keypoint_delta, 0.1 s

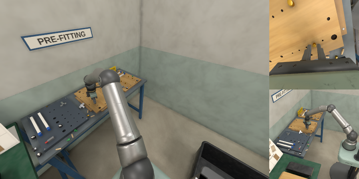R -352 648 625, -6 100 -3, 51 1 -86, 18. Base. Camera 673, 0 63 77, 100 0 0

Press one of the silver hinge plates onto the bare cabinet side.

R482485484505497528495503512
